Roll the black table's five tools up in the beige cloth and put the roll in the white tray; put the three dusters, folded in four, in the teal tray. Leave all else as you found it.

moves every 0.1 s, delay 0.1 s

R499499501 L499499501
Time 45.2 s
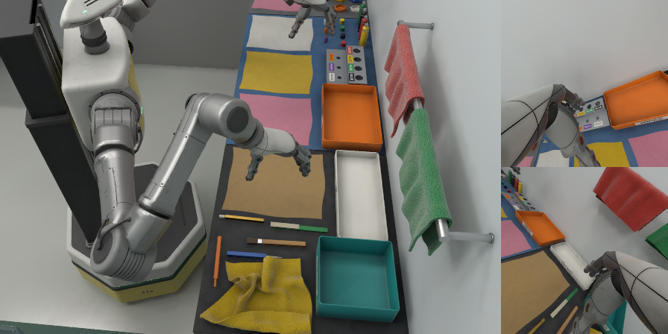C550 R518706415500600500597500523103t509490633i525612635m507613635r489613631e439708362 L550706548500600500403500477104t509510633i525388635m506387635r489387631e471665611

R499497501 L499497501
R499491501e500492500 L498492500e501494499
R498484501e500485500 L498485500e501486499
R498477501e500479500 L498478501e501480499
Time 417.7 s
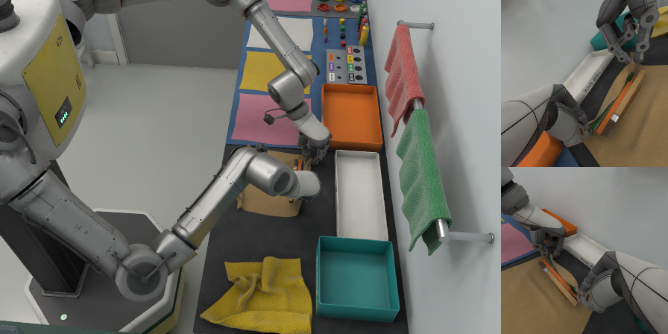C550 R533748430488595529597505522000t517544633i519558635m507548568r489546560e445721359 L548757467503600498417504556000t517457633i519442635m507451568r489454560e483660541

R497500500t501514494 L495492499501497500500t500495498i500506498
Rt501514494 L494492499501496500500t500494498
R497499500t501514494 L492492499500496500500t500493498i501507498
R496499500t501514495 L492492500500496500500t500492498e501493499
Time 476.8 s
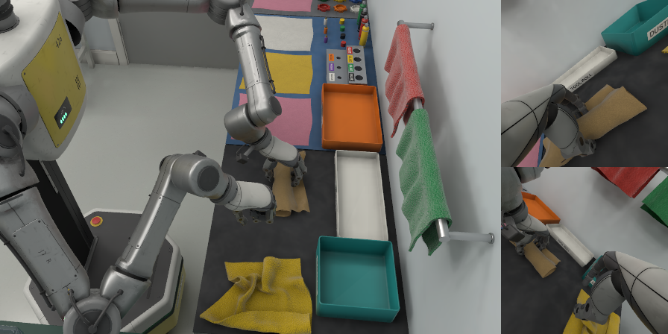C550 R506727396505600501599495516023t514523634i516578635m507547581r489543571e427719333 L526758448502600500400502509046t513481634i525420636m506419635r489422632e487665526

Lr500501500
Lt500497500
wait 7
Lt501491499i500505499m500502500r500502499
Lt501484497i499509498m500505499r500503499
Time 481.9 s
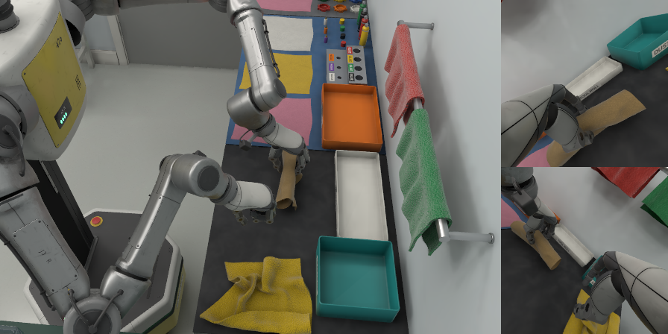C550 R506727396505600501599495516023t514523634i516578635m507547581r489543571e427719333 L528745448502600500400502509022t516467634i524429635m507428635r489428631e487656528

Lt501481494
Lt501481494
Lt502481494m499508498r500503499
Lt502481494
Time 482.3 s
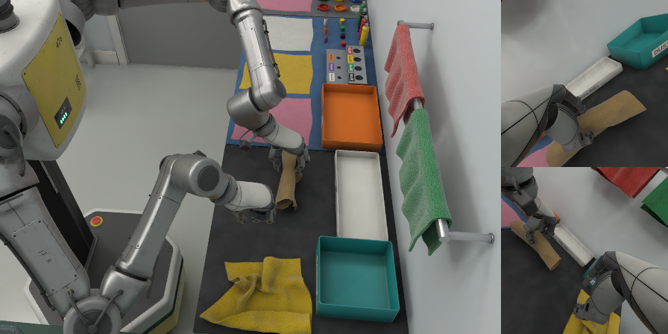C550 R506727396505600501599495516023t514523634i516578635m507547581r489543571e427719333 L528745448502600500400502509022t516467634i525429636m507428635r489429631e487656528

Lt502481494i499513496
L498499501500500502500t502481494i499514496m500509497
L497499501500500504500t502481494
L497498501500499507500t502481494
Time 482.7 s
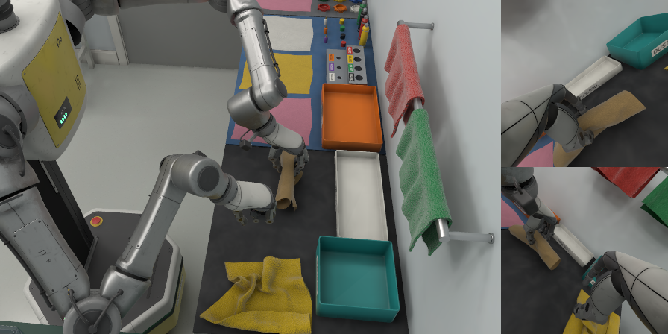C550 R506727396505600501599495516023t514523634i516578635m507547581r489543571e427719333 L528745448499600500400499509015t516463633i525432635m506432635r489431630e487656528

L495499501501500511500t501484495
L494500501501500514500t499493498i499505499m500502500
L493500502501500515500t499493497i499506498m500502500
L493500502501500515500t500492497i499507498m500503500
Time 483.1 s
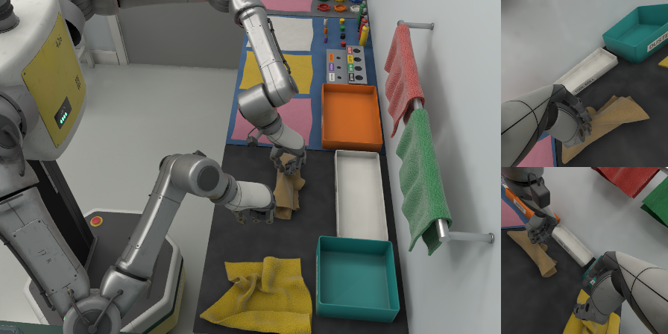C550 R506727396505600501599495516023t514523634i516578635m507547581r489543571e427719333 L525745448481598502402481509000t518453630i524439634m506438633r489431630e487656527

L493500501501500515500t500491497i499508498
L493500501501500515500t500491497
L493500501501500515500t500490496i499509497m500503499
L493501501501500515500t500490496
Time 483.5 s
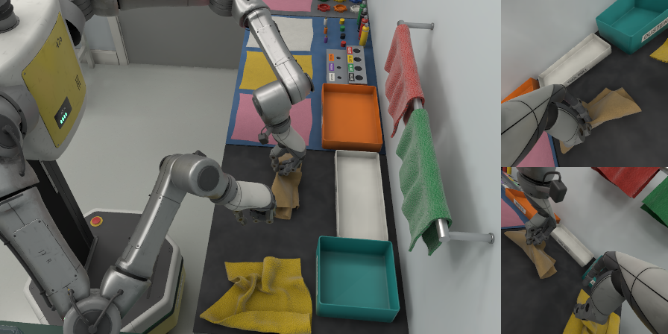C550 R506727396505600501599495516023t514523634i516578635m507547581r489543571e427719333 L521746448459591504409459508000t518453631i525439634m506439633r489431630e488659525

L492502501501500515500t500490496
L492503502501500515500t500490496i498509497
L492503501501500515500t500490496m500502500
L493503501501500515500t500490496
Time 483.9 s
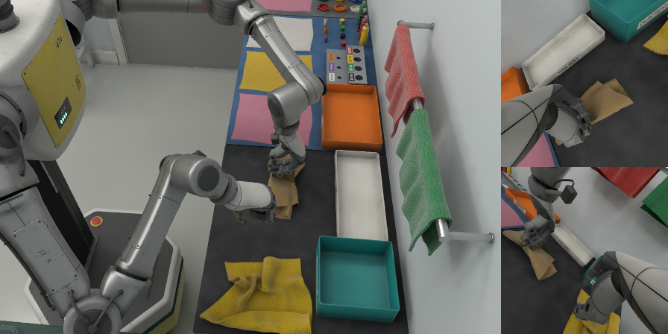C550 R506727396505600501599495516023t514523634i516578635m507547581r489543571e427719333 L518747449440580505420440507000t518453631i524439635m506440633r489431630e488664522

L492503501501500514500t500489496i499510496m500503499
L493502501501500513500t500489496
L494502501501500511500t500489496
L495501501501500507500t500489495i498511496m500503499
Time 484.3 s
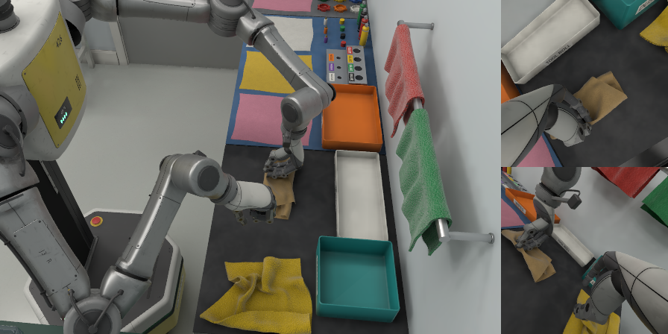C550 R506727396505600501599495516023t514523634i516578635m507547581r489543571e427719333 L515747449426567506433426506000t518452631i525439635m507440634r489431630e488669517

L496501501501500504500t500489495
Lt500489495
Lt500489495
Lt500488495m499504499
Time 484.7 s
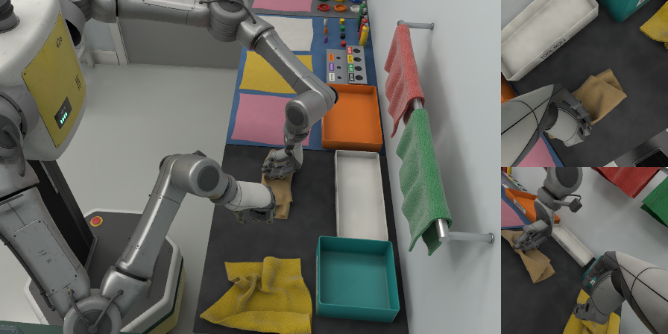C550 R506727396505600501599495516023t514523634i516578635m507547581r489543571e427719333 L514748449423564507436423505000t518452631i525439635m507441634r489431630e488670515

Lt500488495
L499498501500501499500t500488495
L499498501499500498500t500488495
L500498501499500496500t500488495
R498499501 L500497501499500492500t500488495
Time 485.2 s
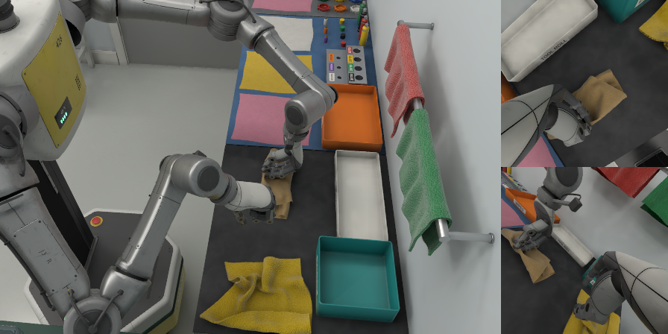C550 R506727396505600501599495516023t514523634i516578635m507547581r489543571e427719333 L514748449425566506435425506000t518452631i525439635m506442634r489431630e488669517

R497499500 L500496500499500487500t500488495
L500495501499500484500t500488495
R497498500 L500495501499500483500t500488495
R497499500 L501495500498500483500t500488495
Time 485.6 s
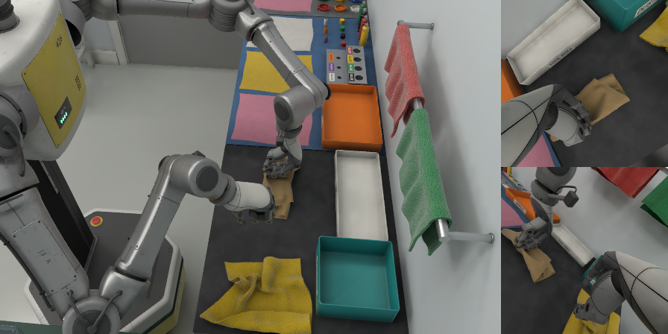C550 R506727396505600501599495516023t514523634i516578635m507547581r489543571e427719333 L515747449436577506423436507000t518452631i525439635m506442634r489431630e488665522

R497499500 L501496500498500483500t500488495
R496499500 L503496500499500483500t500488495
R495499499 L504496500499500483500t500488495
R495499499 L504498500498500483500t500488495
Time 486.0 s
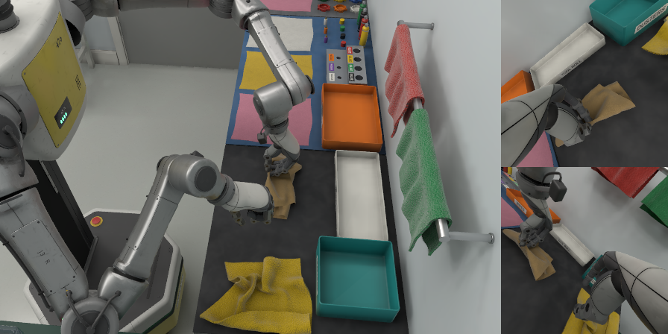C550 R505727396505600501599495516023t514523634i516578635m507547581r489543571e426719332 L518746449461592504409460508000t518452631i525439635m506442634r489431630e487658527

R495499500 L504498501498500483500t500488495
R495499500 L505498501499500484500t500488496i498512496
R495499500 L505499500499500485500t500488496
R495499499500499500500 L506500499499500488500t500488495
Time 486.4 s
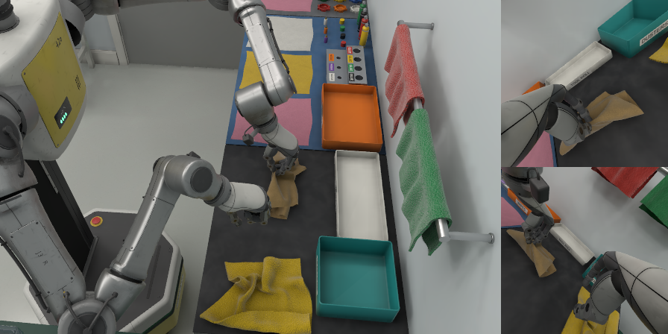C550 R503727395505600501599495516023t514523634i516578635m507547581r489543571e424719331 L521746449484599502402484509000t518452632i525439635m506442634r489431630e487655528

R495499499 L508500499499500491500t501487494i497513495m500504498
R495499500 L509501500499500493500t501487494
R495499500 L508501500500500493500t501487495
R495499499 L508502500500500494500t501487495
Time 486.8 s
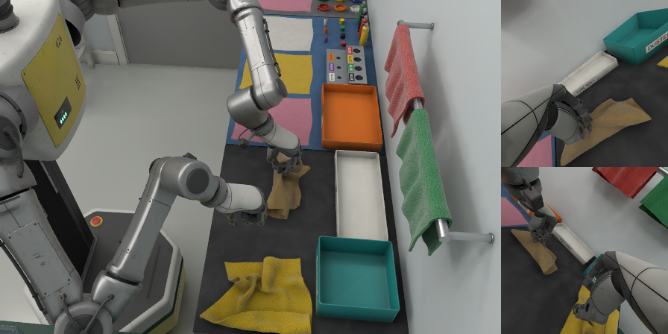C550 R501727395505600501598495517023t514523634i516578635m507547581r489543571e423719330 L525747448496600500400496509000t518452632i525439636m506442634r489431630e487656528

R495499499 L508502499500500495500t501487495
R495500499 L508503500500500496500t501487495
R495499500 L508503501t501487495
R495499500 L508504501t501487494i498514495
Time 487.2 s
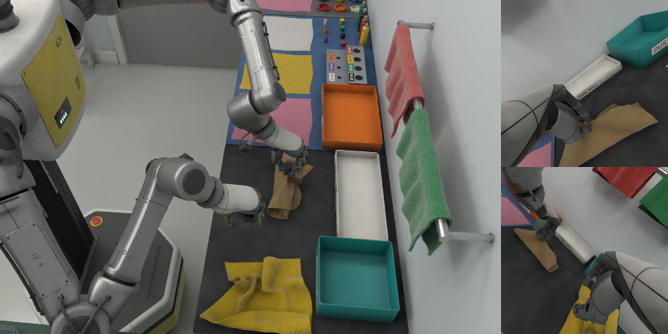C550 R499727394505600501598495517023t514523634i516578635m507547581r489543571e422719330 L529748448503600500400503509000t518452632i525439636m506442634r489431630e488657526

R495499500 L508504500t501487494
R496499499 L507503500t501487494
R496499499 L505502500t501487494
L503501500t501486494
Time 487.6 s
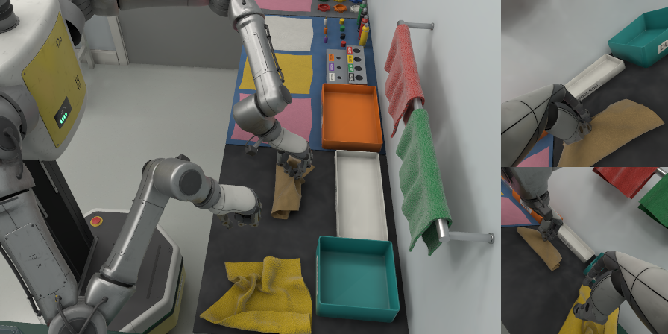C550 R498727394505600501598495517023t514523634i516578635m507547581r489543571e420720329 L533750448503600500400503509000t518452632i525439636m506443634r489431630e488658525

L501500500t501486494
Lt501486494
Lt501486494
Lt501486494
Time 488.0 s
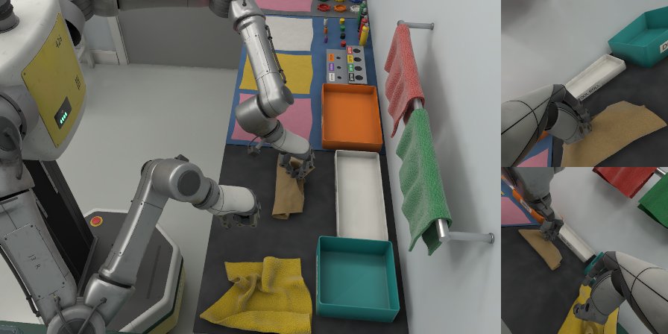C550 R498727394505600501598495517023t514523634i516578635m507547581r489543571e420720329 L534750447503600500400503509000t518452632i525439636m506443634r489431630e488659525

Lt501486494
Lt501486494
Lt501486494
Lt501486494
